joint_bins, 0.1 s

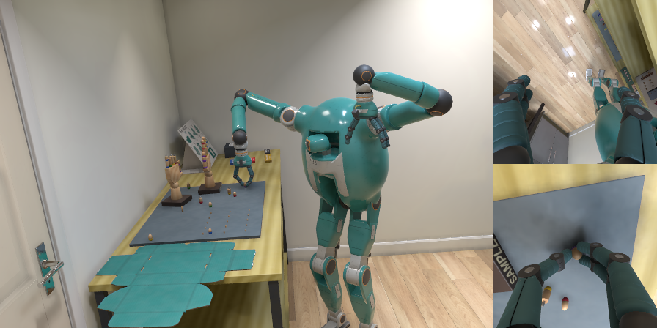R joints 43 113 -58 137 87 -58 -81, 255 -399 886, 0 -1 -100, -56 83 -1, 7, tips 0 -12 145, 12 11 146, -12 13 146. L joints 95 92 -50 107 -65 113 -45, 368 348 1178, 0 0 -100, 0 -100 0, 126, tips 0 75 145, 12 -74 147, -12 -74 147. Torso joints 475. Base. Camera 1769 1133 1560, -68 -68 -26, -68 72 -11

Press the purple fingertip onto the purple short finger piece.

128 128 128 128 128 128 128 0 128 128 128 128 128 128 128 129 128 128 128 128 128 128 128 128 255 128 128 128 128 128 128 128 128 128 128 128 128 128
